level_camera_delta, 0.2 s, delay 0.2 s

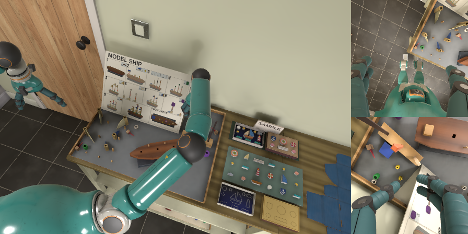R 144 845 593, -1 100 0, -91 -1 -42, 29, tips 0 -25 146, 12 20 147, -12 20 147. L -447 691 491, 0 100 0, 100 0 8, 126, tips 0 75 145, 12 -74 147, -12 -74 147. Base. Camera 1839, 6 83 55, 100 -8 0

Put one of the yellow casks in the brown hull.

R535584525501491500491t500503500i500499500m500499500 L500500500 B500500500
